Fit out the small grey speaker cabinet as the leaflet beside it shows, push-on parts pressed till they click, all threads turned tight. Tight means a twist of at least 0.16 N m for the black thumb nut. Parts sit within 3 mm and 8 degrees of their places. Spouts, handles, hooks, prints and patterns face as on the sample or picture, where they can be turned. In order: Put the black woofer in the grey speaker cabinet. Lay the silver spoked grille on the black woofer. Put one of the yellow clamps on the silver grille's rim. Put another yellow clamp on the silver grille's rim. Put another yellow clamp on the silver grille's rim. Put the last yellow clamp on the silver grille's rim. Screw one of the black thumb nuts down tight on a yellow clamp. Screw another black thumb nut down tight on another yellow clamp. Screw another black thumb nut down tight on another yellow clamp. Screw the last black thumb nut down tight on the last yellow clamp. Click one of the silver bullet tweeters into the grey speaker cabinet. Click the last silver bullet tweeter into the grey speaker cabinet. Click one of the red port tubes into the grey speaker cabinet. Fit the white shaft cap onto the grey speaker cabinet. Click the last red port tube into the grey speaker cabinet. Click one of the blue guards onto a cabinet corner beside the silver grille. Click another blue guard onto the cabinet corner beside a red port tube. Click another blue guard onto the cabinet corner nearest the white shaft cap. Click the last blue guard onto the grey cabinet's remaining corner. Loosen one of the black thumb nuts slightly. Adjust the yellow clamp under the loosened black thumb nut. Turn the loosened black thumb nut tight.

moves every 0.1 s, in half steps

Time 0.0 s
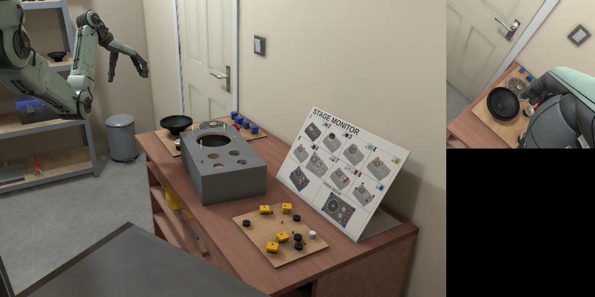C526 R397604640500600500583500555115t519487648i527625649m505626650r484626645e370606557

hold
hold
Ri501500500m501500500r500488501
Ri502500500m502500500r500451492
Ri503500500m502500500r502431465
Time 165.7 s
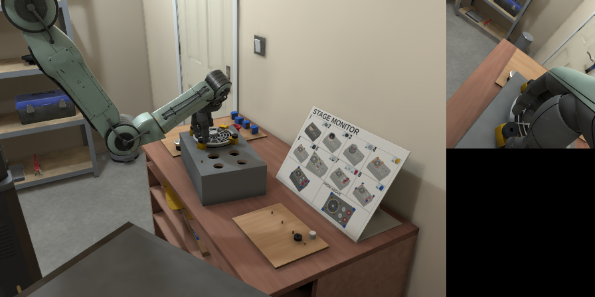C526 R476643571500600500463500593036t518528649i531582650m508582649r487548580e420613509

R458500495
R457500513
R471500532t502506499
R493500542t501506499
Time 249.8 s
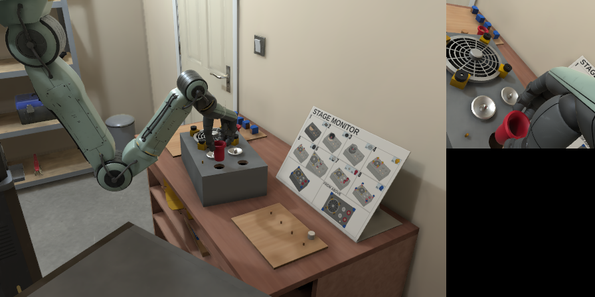C526 R493634534500600500568500573041t520526649i531586650m508585650r486551568e416636497

R501530491
R499514497
hold
hold
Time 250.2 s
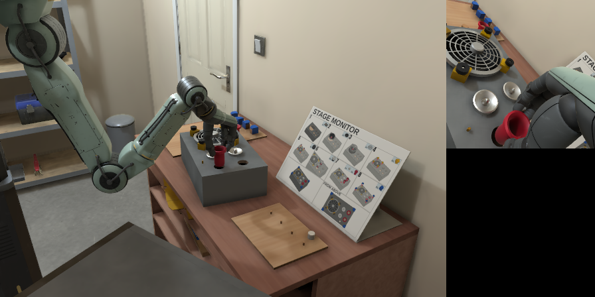C526 R493637533500600500568500573041t520526649i531586650m508585650r486551568e413637496

hold
R501506503
R501514503
R500516500502500501500i498489498m501491498r500501500
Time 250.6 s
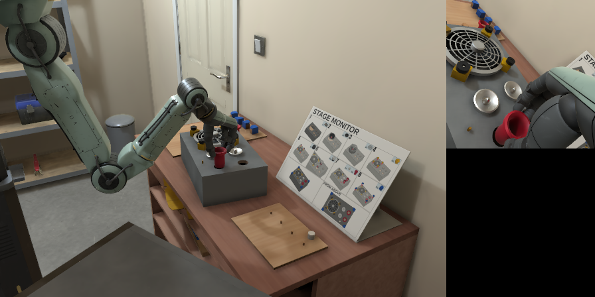C526 R493639534500600500568500573041t520526649i531586650m508585650r486551567e412638496

R498518499
R500524500
R500528500
R500532500
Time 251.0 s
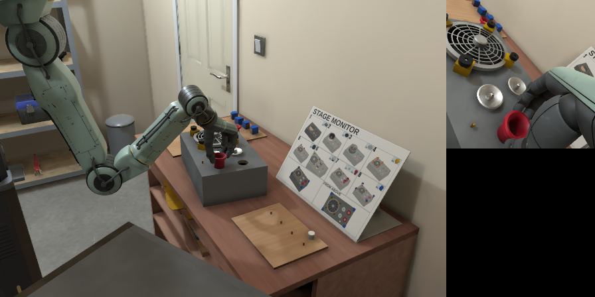C526 R493645534500600500568500573041t520526649i530586650m509585650r486552567e409639496

R500534500502502501500
R500526500
R500518500
hold
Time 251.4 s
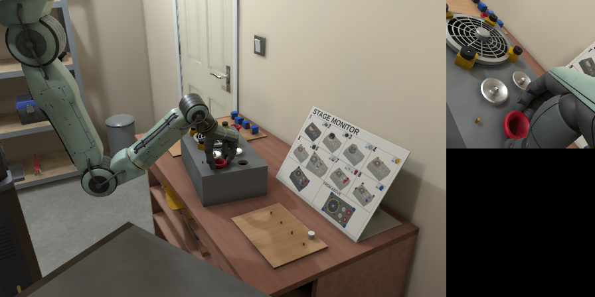C526 R493650534499600501569500573041t520526649i530586650m509585650r486552567e405639495

hold
hold
Rt501510498i499495499m500496499
Rt500501500i500500501m500499500
Rt500499500i500501500m500501500
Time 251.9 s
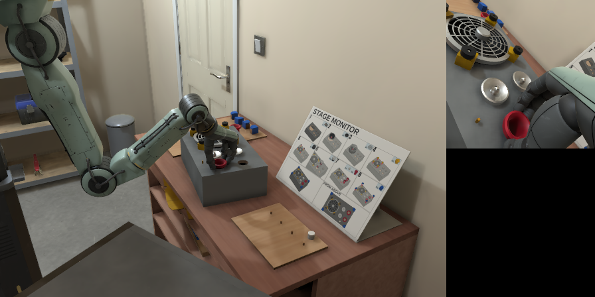C526 R493650534500600501569500573043t520525649i530587650m509585650r486552567e405640495

hold
Rt500500499i500501500m500501500
R500498500t500499500i500501500m500501500
R500494500t500496500i500505500m500506500r500500501
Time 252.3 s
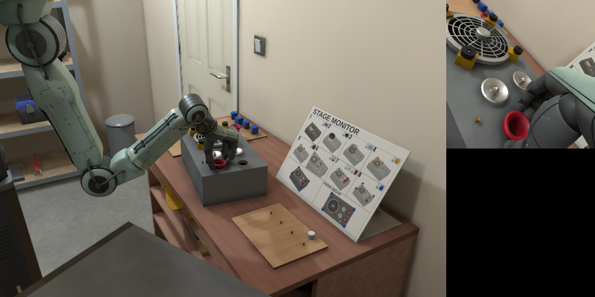C526 R493650534500600501569500573046t520523649i531589651m509587650r486552567e405640495

R500490500t500495500i500505499m500507499r500498505
R500484500t500497500i500503500r500497508
R499480502498500499500t500504500i500496500m499496500r500497510
R499486502t500508500i500492500m499491500r500499507
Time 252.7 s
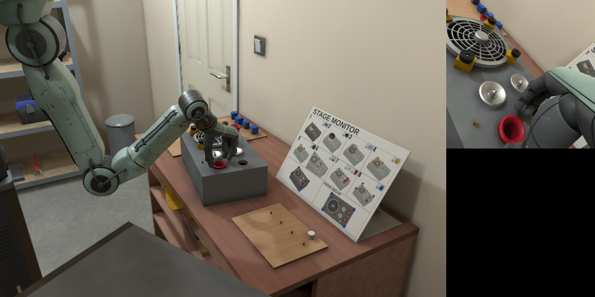C526 R493646534500600501569500573053t519520649i531592650m508592650r487548576e407639495

R500494500t500511500i500490500m500488500
Rt500511500i500489500m500489500
Rt500510500i500494500m500495500
R500502500t500503500i500494500m500495500
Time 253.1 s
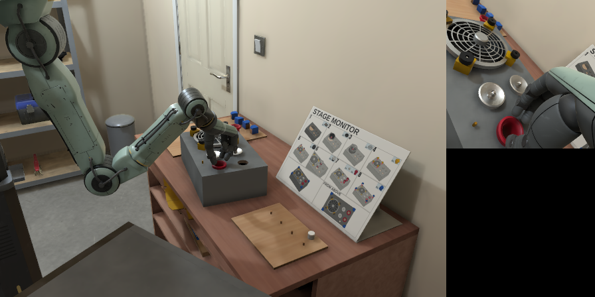C526 R493646534500600500569500573027t520533649i531579650m508579650r487548579e407639495

Rt500503500
R500502500t500503499i500496499m500497499
R500504500t500501500i500499500m500499500
R500510500
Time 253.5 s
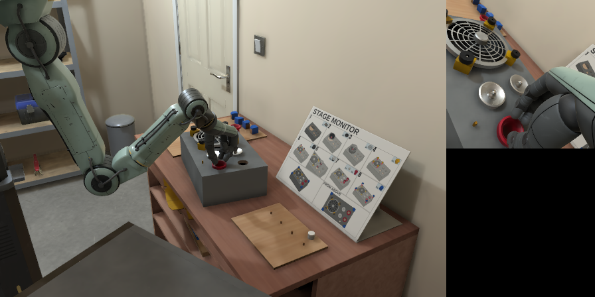C526 R493646534500600500569500573020t520537648i531575650m508576649r487548579e407639495

R500516500i500501500
R500518500
R500522500t500501500m500501500
R500530500
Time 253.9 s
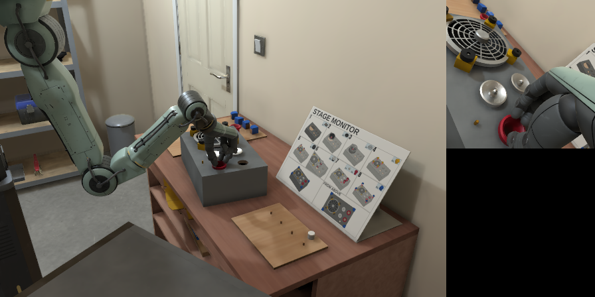C526 R493648534500600500569499573021t520536648i531576650m508576650r487548579e406639495

R502536501
hold
hold
R502524501t500499501
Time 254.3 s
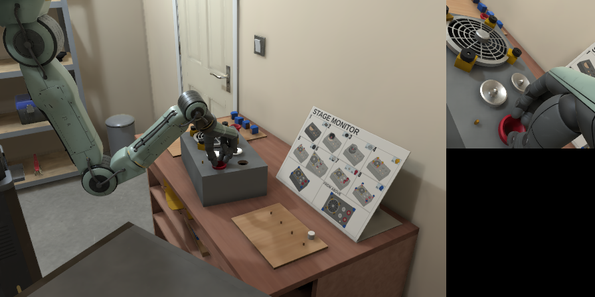C526 R493648534500600500569500573021t520536648i531576650m508576650r487548579e407639495

R502512501i500501500m500501500
R502500501t500497500i500503500m500503500
R500490500t500496500i500504500m500504500
R498480499t500496500
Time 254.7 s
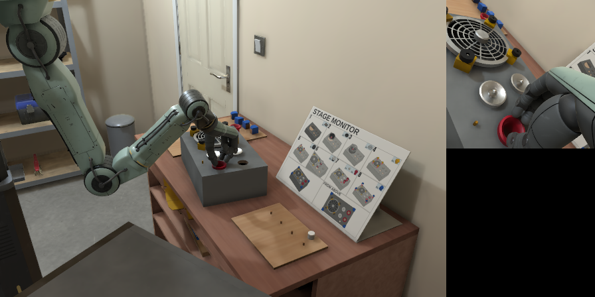C526 R493647534499600500569500573026t520534648i531579650m508579650r487548579e407639495

R498476499t500498500
R500486500
R502496501
hold
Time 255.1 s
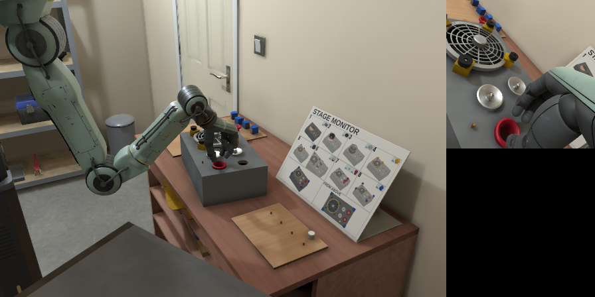C526 R493644534500600500569500573029t519532648i531580650m508580650r487548579e409639496

hold
hold
Rt500495501i500507502m500496497
Rt500482503i497521504m498481483
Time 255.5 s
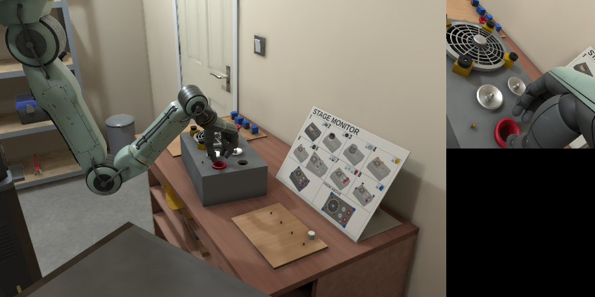C526 R493644534500600500569500573031t519531649i531582650m508579649r487548579e409639496

Rt500467501i494534501m499475465
Rt500463498i491534496m500480453
Rt500473496i493522495m502492461
Ri495510497m501497482
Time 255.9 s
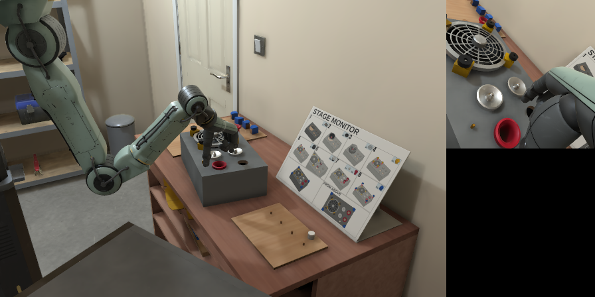C526 R493644534500600500569500573077t519492649i522622649m507552598r487548579e409639496

Rm500499493
Rm500500497
R501500498m500501497
R511492490
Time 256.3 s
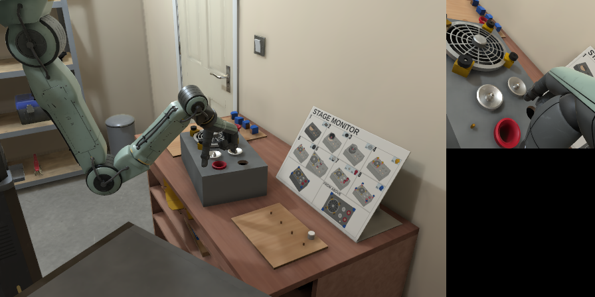C526 R493644534500600500569500573083t519487647i520625648m508552590r487548579e409639496

R524484480500504500500t500507501i500498500
R546490460500510500500t500510501i500495501
R565500444500514500500t500512501i500493501
R575508436500516500500t500511500i500491501
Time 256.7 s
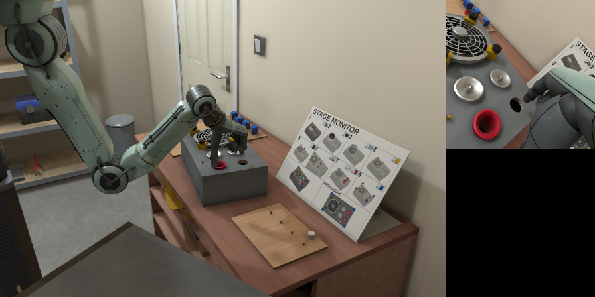C526 R503642526500600501573500568070t519497648i520619649m508552590r487548579e416637494

R577514432500518500500t500511500i500490500
R578518430498518499500t500511500i500490500
R575522431498518499500t500511500i500490500
R577524432498520499500t500511500i500490500
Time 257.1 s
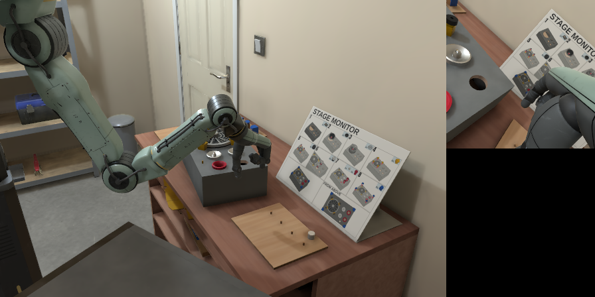C526 R519646510499600501582500558049t519511649i520606650m508552590r487548579e425633490

R577526432499522497500t500511500i500490500
R577528432499522497500t500510500i500490500
R576530434498520499500t500509500i500490500
R575530436498520499500t500508500i500489500
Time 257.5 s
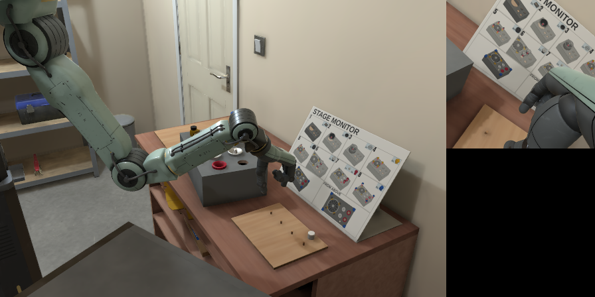C526 R536652496498600501590501544030t519524649i520593650m508552590r487548579e434629486

R574532433499520497500t500502500i500489500
R573536435498520496500t500502500i500496500
R572540436498518496500t500502500i500496500
R566546442499516497500t500499500i500499500
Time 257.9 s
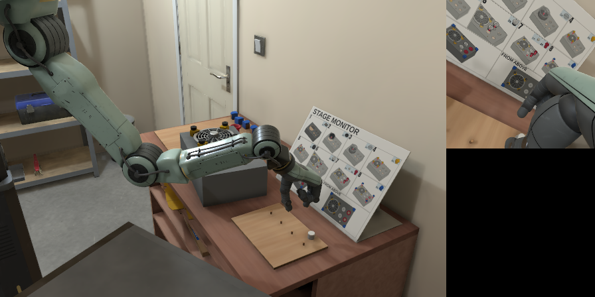C526 R552660481499600501595501531021t519528649i520584650m508552590r487548579e443622481

R558548451499514497500t500504499i500494499m500500499r500500499
R535544470498510496500t500501500i500499500m500501500r500500501
R515536488497506498500t500502500i500498500m500501500r500500501
R503522499t501509498i501492498m500500498r500500498
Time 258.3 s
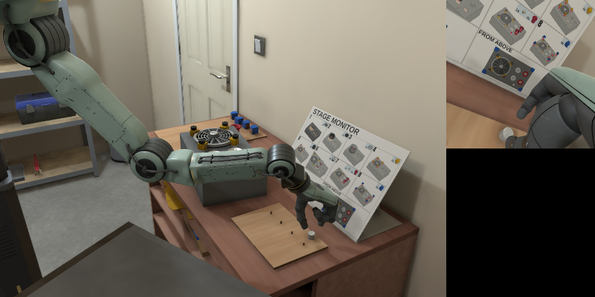C526 R561670474499600501597501523018t519530648i520581650m508553589r487548580e449617478

Rt501500500i500499500m500500501r500500499
Rt500498501i500503501r500500501
Ri499505501
R500502500r500500501
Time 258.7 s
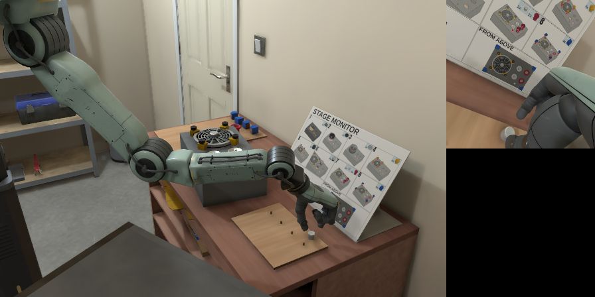C526 R561670474499600500597501523018t520531649i520581650m508553590r487548580e449618478

R499510502
R499520502501500498500
R500526500
R498526499t500503500i500499500
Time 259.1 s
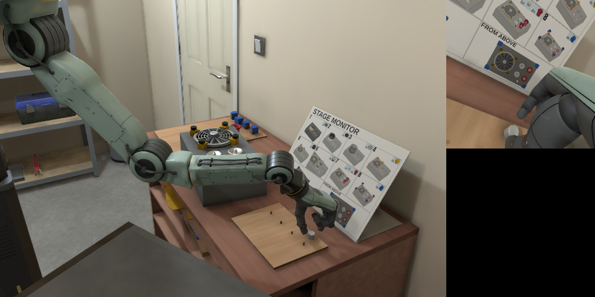C526 R561674474500600500597500523018t520530649i520582650m508553590r487548580e448618478

R498522499
R500518500t500507499i500495499m500500498r500500499
Rt500502500i500499500m500499500
Rt500501500
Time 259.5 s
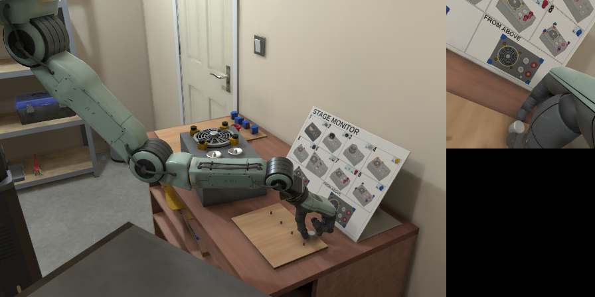C526 R561678474500600501597500523011t520535649i520579649m508553589r487548579e448618478

Rt500505498i500496499m500500498r500500498
Rt501511497i502489498m500499496r500500496
Rt501515496i502486496
Rm500500496r500500497
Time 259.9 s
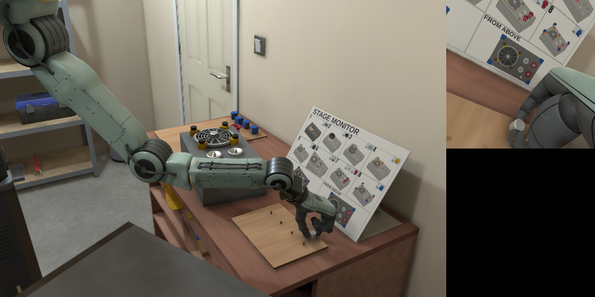C526 R561678474500600501597500523004t520540647i521574649m508551586r487549576e448618478

Rt501512497i502489497m500500496r500500497
Rm500500496r500500497
Ri502488497m500500496r500501497
Rt501512496m500500496r500501497
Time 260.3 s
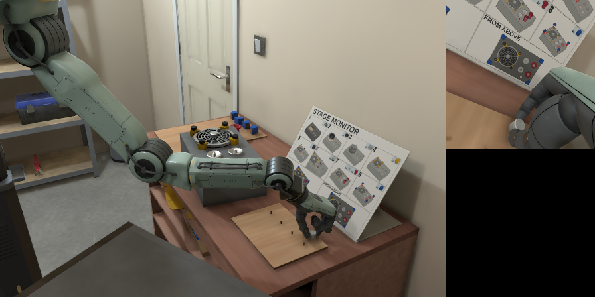C526 R561678474500600500597500523003t520541647i522574649m508552581r487549572e448618478

hold
R500498500t502513496i501487496m500501497r500501497
R500484500
R496468502
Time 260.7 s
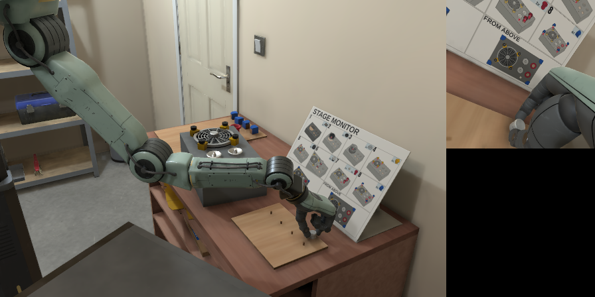C526 R561676474500600500597500523003t519541647i521574649m508553577r486550569e448618478

R482452515m500502499r500502499
R464442527
R446444542500498500500
R432454554
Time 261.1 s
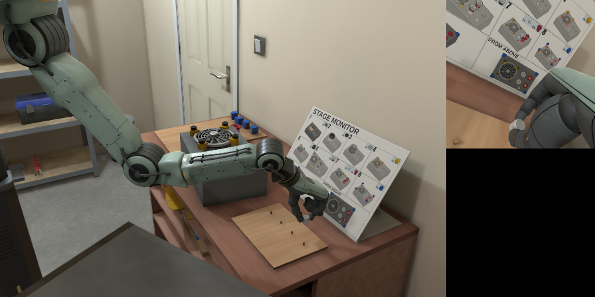C526 R554665479501600500597499524004t519541647i521574649m508554576r486552568e441623481

R425462562
R424464563501498503500
R422466565
R421468564501498503500
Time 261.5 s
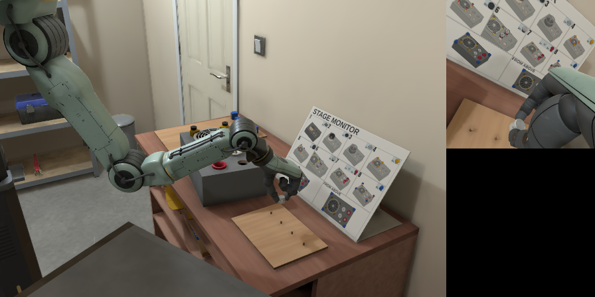C526 R537656493501600500597499525004t519541647i521574649m508554576r486552568e429631487

R422472562
R421472564501498503500
R421474564501496503500
R420476566
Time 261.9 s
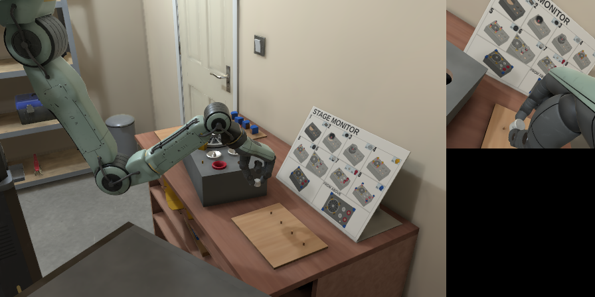C526 R520650506501600500597499526004t519541647i521574649m508554576r486552568e417636492

R420476566
R420476566501498503500
R420478566
R420480566501498503500
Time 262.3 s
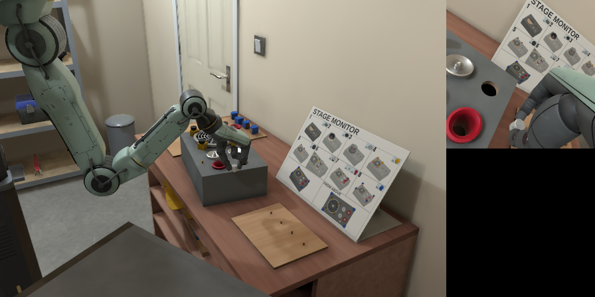C526 R502645520501600500596499527004t519541647i521574649m508554576r486552568e406639495

R420484566
R418488565502496501500
R422494562
R430500556
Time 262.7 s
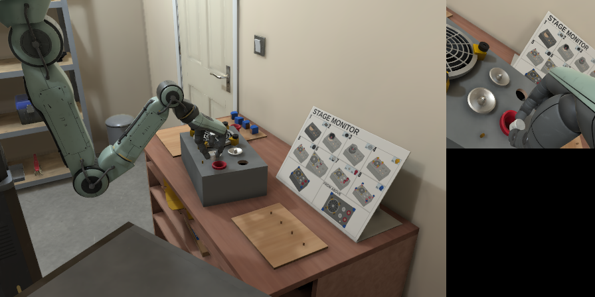C526 R485642534501600500596499528004t519541647i521574649m508554576r486552568e396641496

R453512539
R476522520
R493518507
Rt503513497
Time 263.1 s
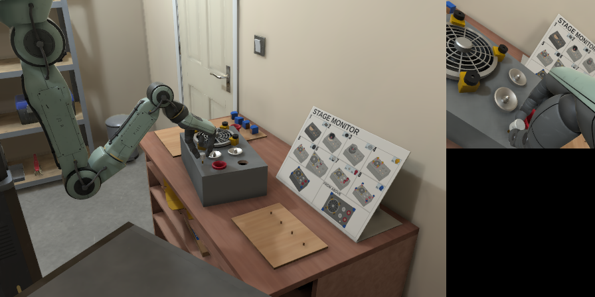C526 R478645540501600500596499528004t520541647i521574649m508554576r486552568e391642495

hold
hold
hold
R500504500
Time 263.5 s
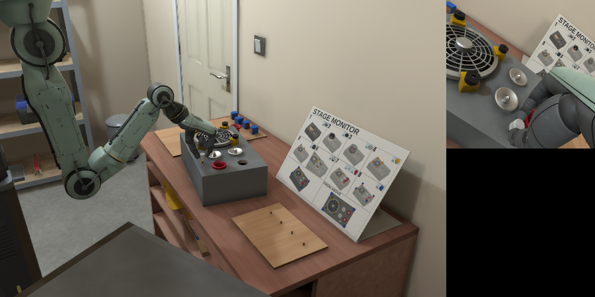C526 R478645540500600501596499529004t520541648i521574649m508554576r486552568e391642495

R500510500
R500512500
R500510500
R500510500
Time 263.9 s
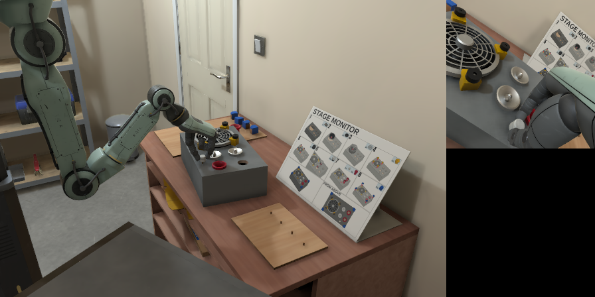C526 R478647540500600501596499529004t520541648i521574649m508554576r486552568e389642494

R498510499
R501512498
R500512500
R500510500
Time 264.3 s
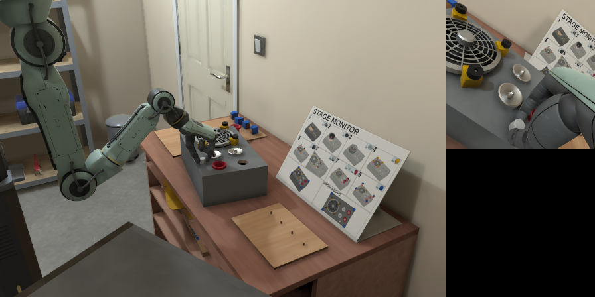C526 R478650540501600501596499529004t521541648i521574649m508554576r486552568e388642493

R500512500499498502500
hold
R502500501500500500500
hold
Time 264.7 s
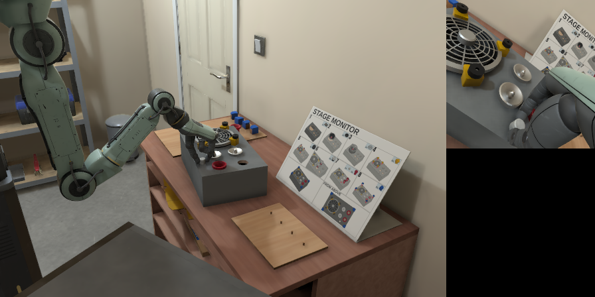C526 R478650540500600501596499529005t521541648i521574649m508554576r486552568e388642493

hold
R500502500
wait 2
Rt501511496i501490497
R500500500499500502500t501504499i501496499
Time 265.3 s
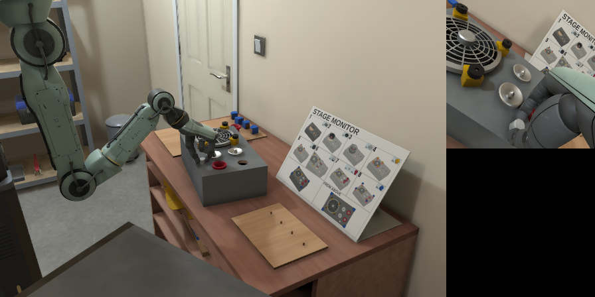C526 R478650540501600501596499529005t521541648i521574649m508554576r486552568e388642493

Rt500499500i500501500
hold
Rt500499500
R500498500t500499500i500501500
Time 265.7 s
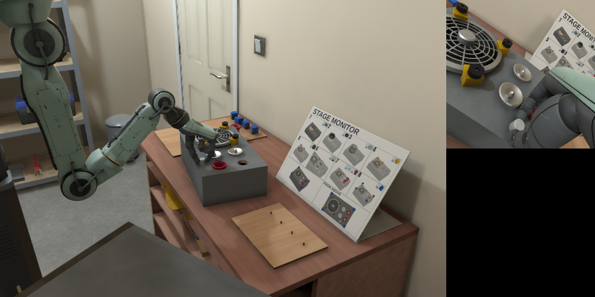C526 R478650540500600500596500529008t520539648i521576649m508555576r486552568e388642493

R500482500t500497500i499502500
R497464501500498500500t500492500i499507500m500500502r500499503
R479456511502488501500t500491500i499508500m500498508r500498506
R459458522503476502500t499493500i499505500m500499505r500499506
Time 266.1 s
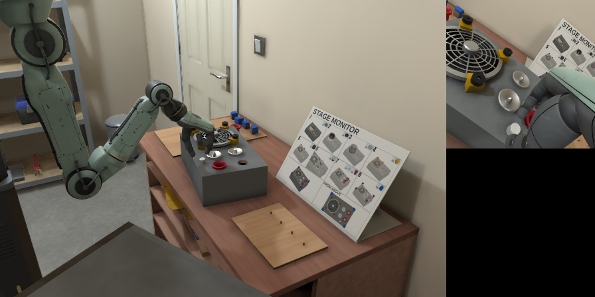C526 R475642541500600501594500535019t520531648i520584649m508553581r487551572e391642495

R444468529503468502500m500500507r500499506
R438480532505464503500m500500503r500499505
R441488532505464503500r500498505
R443492531504464505500m499500503
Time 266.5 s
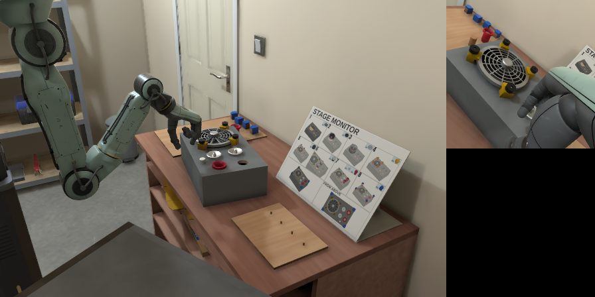C526 R462638548498600504581500558021t519529648i520584650m508553585r487549579e389642494

R443494531506464506500
R444496529506464506500
R446496528504464505500m500500502
R446496528504462505500m500500502
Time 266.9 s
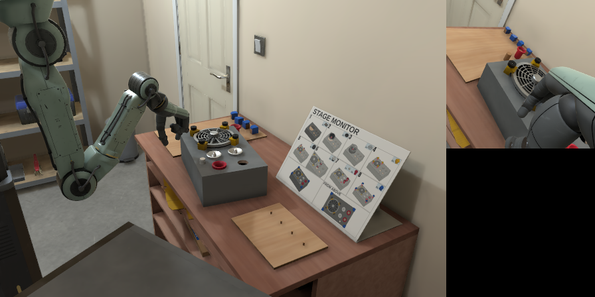C526 R450637555494600505562500578021t519529648i520585650m508553588r487548579e388642494

R444498529503462507500m500500502
R446500530503464507500
R446500530503464507500
R443500531503464507500
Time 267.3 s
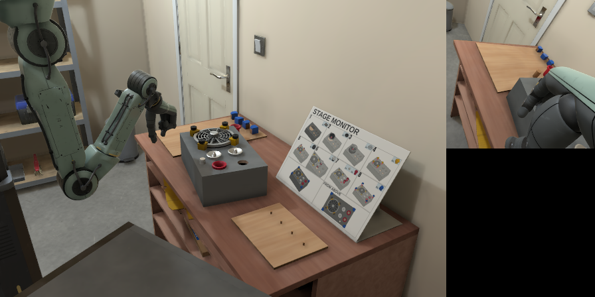C526 R438636561489599504539500592021t519529648i520585650m508552589r487548579e388642494

R442502533503464507500
R441504532503464507500
R440506533501466506500
R442508533501468506500
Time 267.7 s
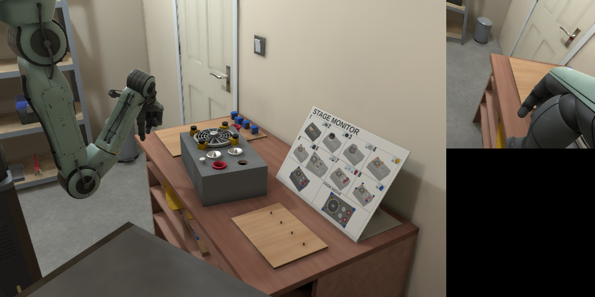C526 R424637568485599501513501599021t519529648i520585650m508552589r487548579e389642495

R454510526501476506500
R469510516501484506500
R484506507501492503500
hold
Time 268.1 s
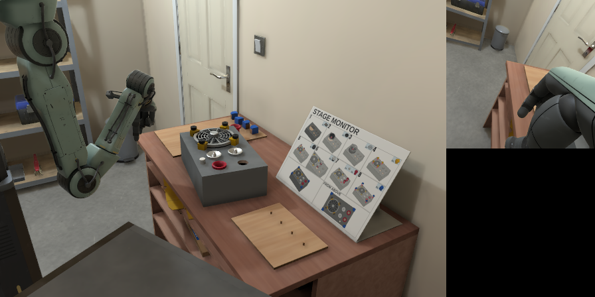C526 R418639571482598500503501600021t519529648i520585650m508552589r487548579e389642496

hold
hold
R504508493498504499500
R507514485495510497500
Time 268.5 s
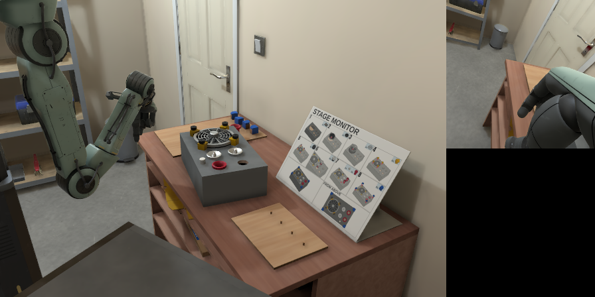C526 R419640570483599499505502600021t519529648i520585650m508552589r487548579e388642495

R511520479491516495500
R514524473487520494500
R514526469484524492500
R514528469484526492500
